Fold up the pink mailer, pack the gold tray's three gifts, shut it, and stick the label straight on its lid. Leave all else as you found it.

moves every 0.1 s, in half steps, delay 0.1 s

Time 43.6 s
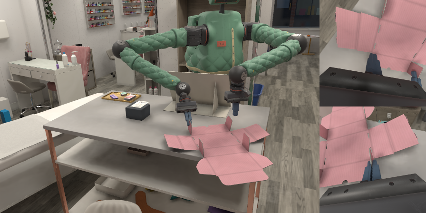C521 R537653576510578438401500484002e439561680 L595638569500600500401500484000e698560641

R505490485541500506500e535484439
R507490486541502506500
R506492483540502508500
R506494483540500508500
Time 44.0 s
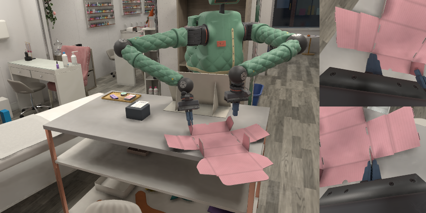C521 R537652573506592461401500484002e445557671 L595638569500600500401500484000e698560641

R506496483540500508500
R503498484539500507500
R503500484541500506500
R505500485540502508500
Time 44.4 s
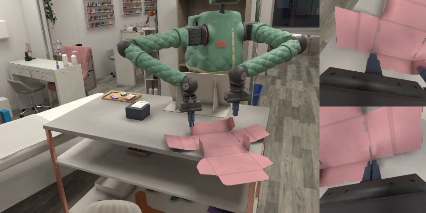C521 R538652568502599489401500484002e454556659 L595638569500600500401500484000e698560641

R505502485539502507500e569504424
R506502483539500507500e574506424 L501498503
R503504484539500507500e574510429 L498506499
R504506486540500508500e577518430 L495518497
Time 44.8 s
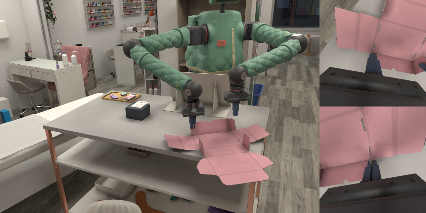C521 R539653564498598517401500484002e465556646 L595638569500600500401500484000e697560641

R502506486539500507500e581520432 L496526498
R504508486539500507500 L499528502
R504510486539500507500 L501526503
R504510491536500508500 L502528505
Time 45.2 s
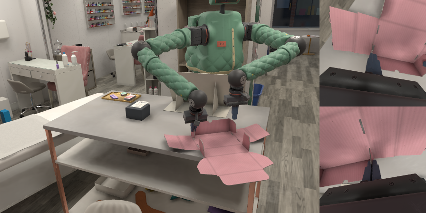C521 R539655561494589544401501484002e479560635 L594644568500600500401500484000e696564641

R503504495522500506500 L503520504
L504514502
R498496504500500500500 L498506504
R498496504500500500518 L496502503
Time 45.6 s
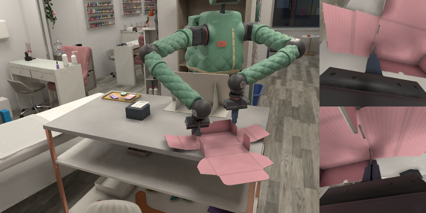C521 R540656559491583556401500485002e484562632 L594649568500600500401500484000e695566641

hold
R501498503 L501500503
hold
hold
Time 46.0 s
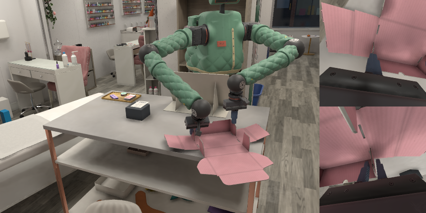C521 R540656560491583556401500484020e485562631 L594649568500600500401500484000e695566641

hold
R502488501500500500516 L501500503
R503454488
R507418470e532478480
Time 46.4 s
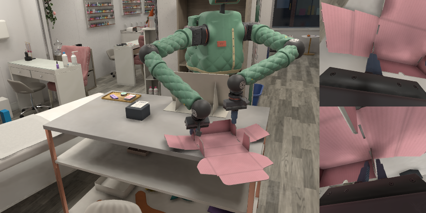C521 R540655559491582556401500484020e485561631 L594649568500600500401500484000e695566641

R511418443497500501500e557478465
R514446420e588496451
R516474401497500501500
R517494395
